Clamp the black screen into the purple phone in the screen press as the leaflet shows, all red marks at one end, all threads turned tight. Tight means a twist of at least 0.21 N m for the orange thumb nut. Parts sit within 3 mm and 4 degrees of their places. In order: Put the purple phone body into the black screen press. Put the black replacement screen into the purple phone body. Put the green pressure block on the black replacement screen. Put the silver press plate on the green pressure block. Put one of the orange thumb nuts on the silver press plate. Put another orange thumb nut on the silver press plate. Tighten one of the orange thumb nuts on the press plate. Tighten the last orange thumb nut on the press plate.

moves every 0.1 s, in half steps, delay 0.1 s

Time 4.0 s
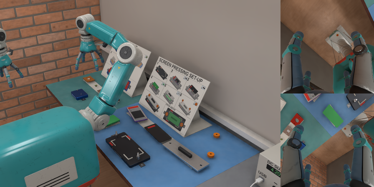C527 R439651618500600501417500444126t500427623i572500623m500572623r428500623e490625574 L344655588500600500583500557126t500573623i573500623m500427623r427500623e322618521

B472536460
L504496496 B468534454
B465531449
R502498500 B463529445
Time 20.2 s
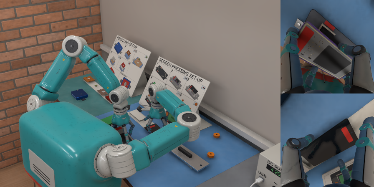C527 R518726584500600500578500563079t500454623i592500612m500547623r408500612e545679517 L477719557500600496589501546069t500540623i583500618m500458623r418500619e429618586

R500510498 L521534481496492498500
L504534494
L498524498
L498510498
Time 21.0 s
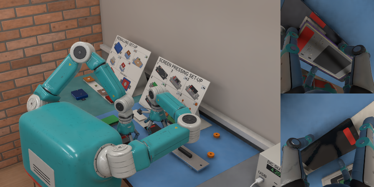C527 R518728584500600500578500563079t500454623i592500612m500547623r408500612e545680517 L480726555501600495587501549069t500540623i583500618m500458623r418500619e435622583

Rt500508500m500492500 L498498498t500485497i498500501m500523495r500500501
Rt500512500m500488500 Lt500499500i500500501m500501500r499500500
Rt500512500m500488500 L498500500t500501500m500499500
Rt500512500m500488500 Lt500502500m500498500r497500498
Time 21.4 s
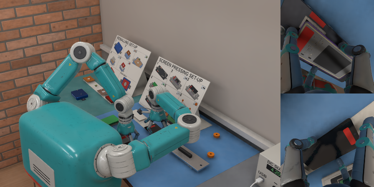C527 R518728584500600500578500563061t500464624i592500612m500538623r408500612e545680517 L480727555501600495587501549072t500542623i584500618m500456623r417500619e435622583

Rt500504499m500495499 Lt500503500i500500499m500497500r501500500
Rt500508497i502500498m500487497r498500498 Lt500503500i500500499m500498500r500500501
Rt500513495i499500501m500480494r501500501 L498484500500502500500i502500499r502500501
Rt500514496i497500503m500479494r503500503 L498460502500504500500i503500498m500500499r499500500
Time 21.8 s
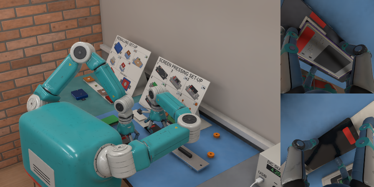C527 R518727584500600500578500563058t500465623i591500613m500537623r409500613e545680517 L480726555501600495588501548078t500545623i583500618m500454623r416500618e434622584

Rt500514496i496500503r504500503 L489440519502518500500t500501500i504500497m500501500r494500496
Ri496500503r504500503 L474430547502544500500i505500496
R498496500i496500503r504500503 L458438572502566500500i506500496r489500492
R498494500 L445464591502580500500i510500492r493500495
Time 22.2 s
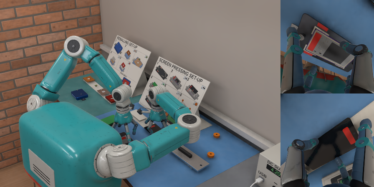C527 R518727584500600500578500563057t500465623i587500616m500537623r413500616e545680517 L475713564500600496598501521078t500546623i585500617m500455623r411500615e424618596

R500484500 L441484601504588500500i510500492r494500495e429514599
R500470500 L439492603504592498500e423522594
R490452494 L439496601504592498500r496500497e417530592
R477434487 L439496605502592498500e409538588
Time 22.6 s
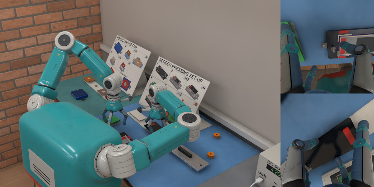C527 R517722584500600500578500563057t500465623i585500617m500537623r415500617e545677517 L462711586499600498590500456078t500546623i593500612m500455623r405500610e407622617

R453434474500498500500 L439500603502586498500i503500497e406542573
R426450456500496500500 L441506597502574498500i503500497r499500499e409544559
R407470445500496500500 L454516576502556498500
R399484441498496500500 L472528547502532500500i502500498
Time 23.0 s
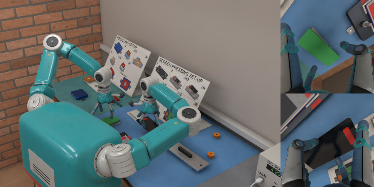C527 R503712576500600501577500564057t500465623i585500618m500537623r415500618e544671517 L450713607500600499554499416078t500546623i593500611m500455623r405500610e387631630

R401494441498496500500 L487526519502514500500
R407500443500496500500 L496512504i502500498
R424506454 Li502500498
R447514469500498502500 Li504500496
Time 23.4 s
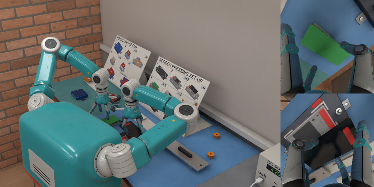C527 R484712564500600500575499566057t500465623i585500618m500537623r415500618e541670521 L448717609500600500549500413078t500546623i592500613m500455623r405500610e386634632

R473516485
R490512494
R496504498
hold
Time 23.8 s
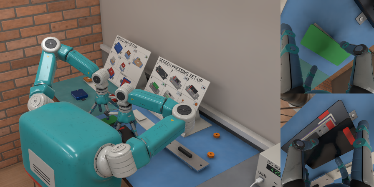C527 R480715562500600500575500567057t500465623i585500618m500537623r415500618e540671522 L448717609500600500549500413078t500546623i592500612m500455623r405500610e386634632

hold
hold
R499502476498500498500 L500522500
R500510454498500496500 L500544500
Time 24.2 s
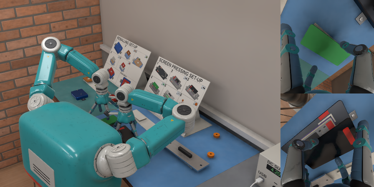C527 R480716561500600500575500567057t500465623i585500618m500537623r415500618e540671522 L448719609500600500549500413078t500546623i592500612m500455623r405500610e387634632

R500526456498502496500e515508485 L498548500
R499540472e506512492 L498536498
R499534486e502518498 L498518498
R498522496
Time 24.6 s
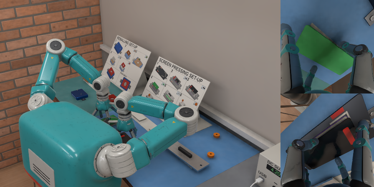C527 R481723554502600499575499566057t500465623i585500618m500537623r415500618e542674520 L448727609500600500549500413078t500546623i592500612m500455623r405500610e391637634

R498510500
R498502502 L498498500
R496498500
R496498498
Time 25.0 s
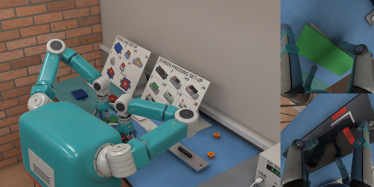C527 R480725554502600499575499566057t500465623i585500618m500537623r415500618e542675520 L448727609500600500549500413078t500546623i592500612m500455623r405500610e391637634

hold
R500498496
hold
R500498500
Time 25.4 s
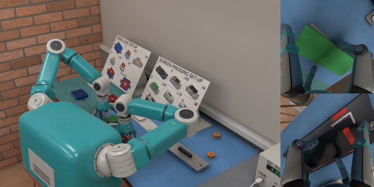C527 R480725554502600499575499566057t500466623i585500618m500537623r415500618e542675520 L448727609500600500549500413078t500546623i592500612m500455623r405500610e391637634

hold
hold
hold
Rt500512497i501500499m500482495r499500499 Lt500492500m500508500
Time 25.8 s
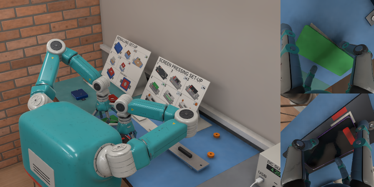C527 R480725554502600499575499566057t500465623i585500618m500537623r415500618e542675520 L448727609500600500549500413078t500546623i592500612m500455623r405500610e391637634

Rt500503499i504500497m500492498r496500497 Lt500488500m500512500
Rt500493500i507500495m500504500r493500495 Lt500488500m500512500
Rt500490500i508500494m500508500r492500494 Lt500488500m500512500
R498498498t500490500m500510500 Lt500494499m500509498r499500499
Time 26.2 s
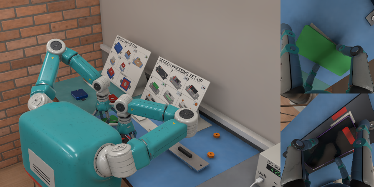C527 R480725554502600499575499566065t500460623i589500615m500539623r411500615e542675520 L448727609500600500549500413054t500533623i592500612m500465624r405500610e391637634

Rt500495500m500506500 Lt500493498i502500498m500512497r501500501
Ri503500497r497500497 Lt500492497i501500499m500514496r502500502
Ri503500497r497500497 Lt500491497i500500499m500515496r502500502
R500484500i504500497r496500497 Lt500490497i501500500m500516495r503500502
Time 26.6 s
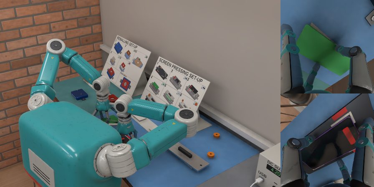C527 R480725554502600499575499566075t500455623i590500614m500544623r410500614e542675520 L448727609500600500549500413054t500533623i590500614m500465624r407500611e391637634

R502458500i504500497r497500497 Lt500489496m500518494
R522440493i503500497 Lt500488496i500500499m500519494r502500501
R559436485500502500500i503500497r497500497 L500498498t500487496i498500501m500520493r504500503
R593450477500504500500i503500497 L500496498t500486495i495500503m500522492r506500504
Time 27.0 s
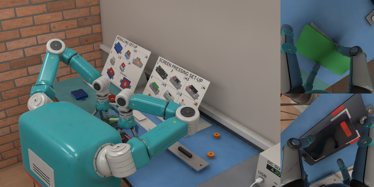C527 R486714553502600499575499566075t500455623i593500611m500544623r410500614e545670515 L448727609500600500549500413054t500533623i589500614m500466623r410500614e391637634

R611472474500504500500r496500497 L500494498
R620490470500504500500i502500498 L498484500t500484494i495500503m500524491r505500503
R622496470502506500500 L498470498t500483494i496500503m500525490r504500502
R624498470502506500500r497500497 L503452490500490500500t500482494i496500502m500527490r504500502
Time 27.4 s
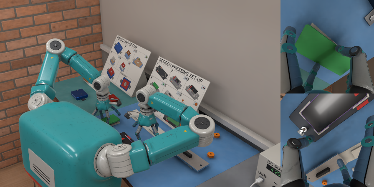C527 R511711547501600500578500563075t500455623i596500609m500544623r407500611e556671493 L448724609500600500549500413054t500533623i584500617m500466623r416500618e389636634

R622498470500504500500r497500497 L511434477500472500500t500481493i496500502m500528489r503500502e495464474
R620500470500504500500e510502414 L522434455500454500500t500480493i496500502m500529488r503500502e518454463
R616504470500504500500r498500498e506500424 L532452432500440500500t500479492m500530487e544454454
R595514475 L538472418500430500500i497500502m500532486r503500501e565456447
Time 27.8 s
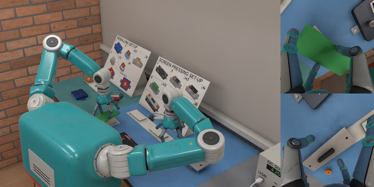C527 R537711541500600500580500560075t500455623i596500608m500544623r407500611e559672474 L453712600500600500573500432054t500533623i580500619m500466623r420500620e393628627

R561524483500502500500 L540488416500428500500t500478491m500533485e571460442
R530522494r498500498 L538494420500428500500t500477490i497500501m500534484r502500501e567464437
L536496422498428500500e564466431
R500500498r498500498 L536496420498428500500i498500501r502500501
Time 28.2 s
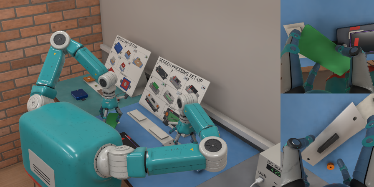C527 R546716539500600500580501560075t500455623i596500608m500544623r408500613e559674469 L462711583500600500598500479054t500533623i577500621m500466623r422500621e408620613

Rr498500498 L538496418500428500500
L540498414500432500500
L543500412500436500500
L536506424500448500500
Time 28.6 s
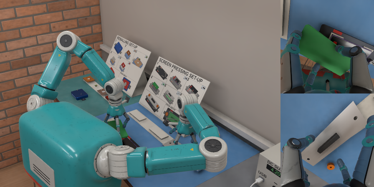C527 R546716539500600500580500560075t500455623i596500608m500544623r410500614e559674469 L471711565499600500596500529054t500533623i576500622m500466623r424500621e420615595

Rr496500497 L525512445500470498500
L514512469498488498500
L505508488
Rr497500497
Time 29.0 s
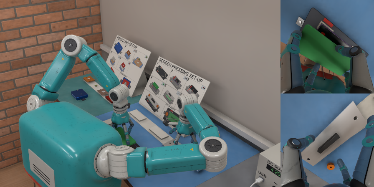C527 R546716539500600500580500560075t500455623i596500608m500544623r407500611e559674469 L475714557500600500591500542054t500533623i576500622m500466623r424500621e426616587

Rr497500497 L498500500
Rr497500497
hold
hold
R500520500t500508500m500492500 L513504489
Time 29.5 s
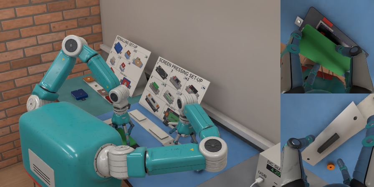C527 R546716539500600500580500560075t500455623i596500608m500544623r407500611e559674469 L475714557500600500591500542054t500533623i576500622m500466623r424500621e426616588

R500540502t500512500m500488500r497500497 L527514479
R500544502t500512500m500488500 L525528481
R500534500t500512500m500487500 L515536489
R498516500t500512500m500488500 L504530496
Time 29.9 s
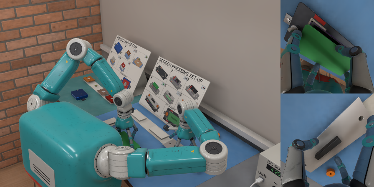C527 R546724539500600500580500560049t500469623i596500608m500532624r407500612e559678469 L479720554500600500591500542054t500533623i576500622m500466623r424500621e433620584

Rt500507498i499500501m500490497r497500497 L500518498
Rt500503500i501500500m500497500 L498506500
Rt500505499i500500501m500493498
Rt500512495i497500503m500483493r499500499 L498498498
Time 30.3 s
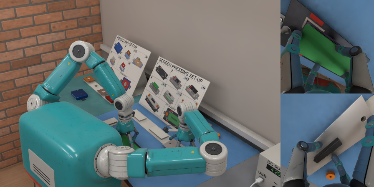C527 R546725539500600500580500560033t500477623i597500608m500523623r408500612e559679469 L480723554500600500591500542054t500533623i576500622m500466623r424500621e434621584

Rt500502499i499500501m500496499r496500497
Rt500496502m500505503
Ri502500498m500509504
Rt500501502m500500502r497500497 Lt500479492i501500499m500531487r499500500
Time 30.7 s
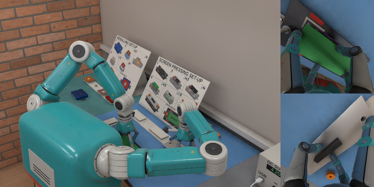C527 R546725539500600500580500560029t500478623i595500610m500521623r406500611e559679469 L480723554500600500591500542054t500533623i576500622m500466623r424500621e434621584

Rt500504500 Lt500491497i509500495m500516495r491500496
Rt500506500m500496500 Lt500506500i515500491m500498499r487500493
Rt500505500m500495500 Lt500511500m500491499r487500491
Rt500505500m500495500 Lt500512500i510500493m500488500r491500493
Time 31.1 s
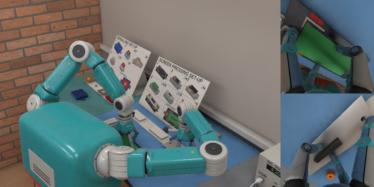C527 R546725539500600500580500560020t500484623i594500610m500517623r407500611e559679469 L480723554500600500591500542060t500538623i588500615m500465623r413500616e434621584

Rt500505500m500495500 Lt500507500i507500495m500491500r491500493
Rt500505500m500495500 Lt500502500i505500496m500496500
Rt500505500m500495500 Li504500497
Rt500501499m500498499
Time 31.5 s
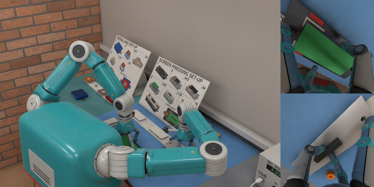C527 R546725539500600500580500560011t500488624i594500610m500513624r407500611e559679469 L480723554500600500591500542075t500544623i596500609m500456623r404500609e434621584

Rt500511493i501500499m500484490r498500498
Rt500520486i498500501m500472479r501500500
Rt500526480i496500504m500465469r503500502
R498486498t500525481i495500504m500466471r504500503 L498486500500498500500
R498468500i495500503r503500502 L496462502500496500500
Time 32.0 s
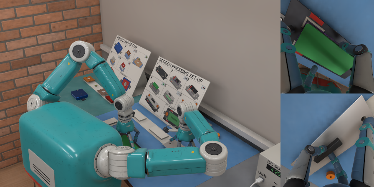C527 R546725539500600500580500560007t500490622i590500614m500511622r412500615e559678469 L480723554500600500591500542075t500544623i596500608m500456623r404500608e434621584

R484444505t500524482i496500503r502500501 L479446515502484500500
R455426512500502500500i495500503 L454442538502466500500
R423432520500504500500i495500503r499500499 L431454559500448500500e422460542
R392456531 L416474572500436500500e418476570
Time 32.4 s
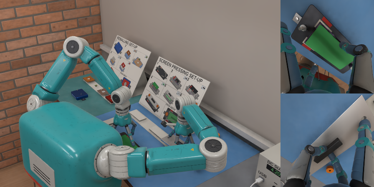C527 R540714541500600500581500559007t500490622i585500617m500511622r418500619e559673474 L473713560500600500582500558075t500544623i596500608m500456623r404500608e421613589

R378478536500504500500i496500502 L418488584500428500500e419496588
R372490536500504500500 L429490595500422502500e417512596
R372492534500504500500i496500502 L449488602500420502500e419522592
R372492534500504500500 L470484609500420500500e428532584
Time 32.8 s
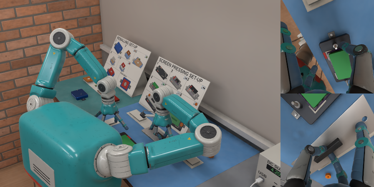C527 R514710549500600500582500557007t500490622i580500620m500511622r419500620e555671494 L457710578500600499539501592075t500544623i596500608m500456623r404500608e403615608

R376492534500504500500 L492480614502422500500e440538573
R378494534500504502500i497500501 L508478617502424502500e455534554
R397500527 L514478613502430502500e470524535
R427508518 L517476607502440500500e478526533
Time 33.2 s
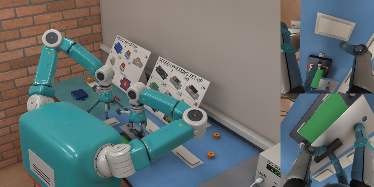C527 R488710556500600499584500554007t500490622i577500621m500511622r419500620e544668516 L456706603500600499483501599075t500544623i596500608m500456623r404500608e392622621

R459510510 L514480589502456500500e487524527
R484506503 L509486567500476500500
R496502500 L506490538
R498498498 L501494514502498500500
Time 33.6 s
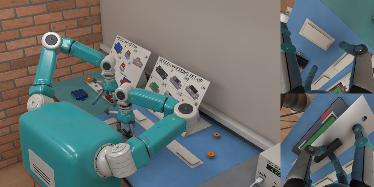C527 R481712558500600500584500554007t500490622i576500622m500511622r419500620e541668520 L458703621500600499457501590075t500544623i596500608m500456623r404500608e390626625

L500496502
hold
hold
hold
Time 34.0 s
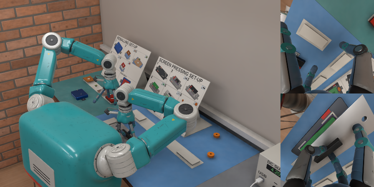C527 R481713558500600500584500554007t500490622i576500622m500511622r419500620e541668520 L458703622500600500456500590075t500544623i596500608m500456623r404500608e390626625

R497498484498500498500
R496502470
R497504476
R499508490
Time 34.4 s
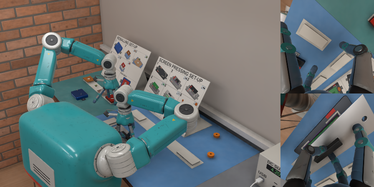C527 R480714554501600499584500554007t500490622i576500622m500511622r419500620e542669519 L458703622500600500456500590075t500544623i596500608m500456623r404500608e390626625

R498512498
R498516500
R498518500
R498516498
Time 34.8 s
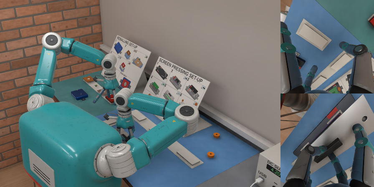C527 R480718554501600499584500554007t500490622i576500622m500511622r419500620e542671519 L458703622500600500456500590075t500544623i596500608m500456623r404500608e390626625

R498508498
hold
hold
hold
Lt500501501i499500501m500499501r501500501
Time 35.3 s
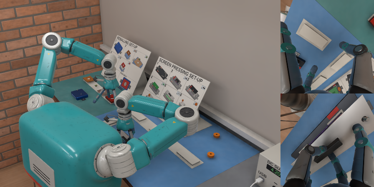C527 R480720554501600499584500554007t500490622i576500622m500511622r419500620e542672520 L458703622500600500456500590075t500544623i596500608m500456623r404500609e390626625

Lt500508502i493500505m500492502r507500505
Lt500518502i485500510m500482502r515500510
Lt500522500i480500512m500476500r520500512
Lt500519498i483500509m500479498r517500509
hold
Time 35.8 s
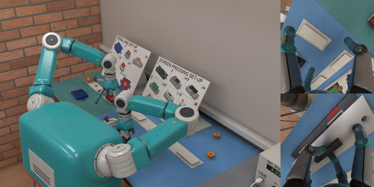C527 R480720554501600499584500554007t500490622i576500622m500511622r419500620e542672520 L458703622500600500456500590115t500564625i580500619m500436625r420500619e390626625

Lt500506499
hold
hold
R500496500t500518488i499500500m500469475r497500498
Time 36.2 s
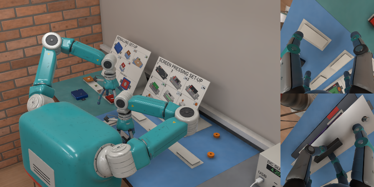C527 R480720554501600499584500554007t500490622i576500622m500511622r419500620e542672520 L458703622500600500456500590126t500573623i573500623m500427623r427500623e390626625

Rt500503499i499500501m500487493r500500499
Rt500472507i498500501m500523506r504500501
R498496498t500448504i498500501m500551504
Rt500445499i498500501m500558501r501500500
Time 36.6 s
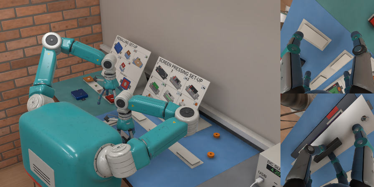C527 R480720554501600499584500554029t500476627i575500622m500518625r424500623e542672519 L458703622500600500456500590126t500573623i573500623m500427623r427500623e390625625

hold
Rt500483495m500524494r497500498
Rt500494498
Rt500497499
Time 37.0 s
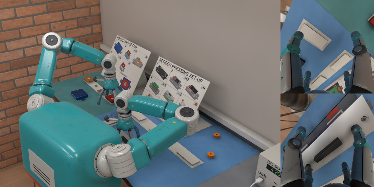C527 R480720554501600499584500554126t500429624i573500623m500569624r428500625e543672519 L458703622500600500456500590126t500573623i573500623m500427623r427500623e390626625

hold
R504486498t500510500i491500500m500492500r508500499 Lt500491500i490500501m500509500r510500501
R516464499t500512500i488500500m500488500r511500498 Lt500488500i487500501m500512500r513500501
R544454498500500498500t500511500i489500500m500488500r510500498 Lt500489500i488500500m500511500r512500500
